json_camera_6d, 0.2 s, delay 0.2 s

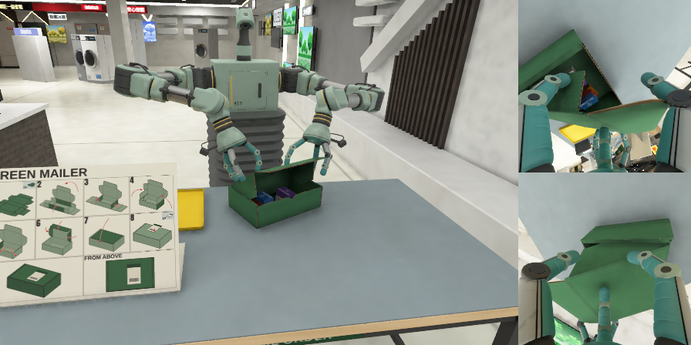R -42 3 1028, 41 91 10, 18 -19 96, 75, tips 0 -49 148, 40 23 148, -35 20 146. L 160 -13 1075, -29 96 -5, 61 14 -78, 118, tips 0 66 147, 55 -32 148, -62 -36 146. Base. Camera 553, 2 -92 -39
{"right": {"position": [-0.042, 0.003, 1.028], "rotation": [-0.894, 0.377, 0.244, 0.182, -0.193, 0.964], "gripper": 0.075, "thumb": [0.000, -0.049, 0.148], "index": [0.040, 0.023, 0.148], "middle": [-0.035, 0.020, 0.146]}, "left": {"position": [0.160, -0.013, 1.075], "rotation": [0.739, 0.257, 0.623, 0.609, 0.142, -0.780], "gripper": 0.118, "thumb": [0.000, 0.066, 0.147], "index": [0.055, -0.032, 0.148], "middle": [-0.062, -0.036, 0.146]}, "base": [0.000, 0.000, 0.000]}

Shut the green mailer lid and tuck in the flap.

{"right": {"position": [-0.046, 0.012, 1.014], "rotation": [-0.925, 0.378, -0.039, -0.076, -0.084, 0.994], "gripper": 0.112, "thumb": [0.000, -0.064, 0.147], "index": [0.056, 0.033, 0.147], "middle": [-0.055, 0.032, 0.147]}, "left": {"position": [0.170, -0.004, 1.065], "rotation": [0.894, 0.228, 0.386, 0.383, 0.057, -0.922], "gripper": 0.098, "thumb": [-0.001, 0.060, 0.147], "index": [0.048, -0.030, 0.148], "middle": [-0.046, -0.026, 0.148]}, "base": [0.000, 0.000, 0.000]}
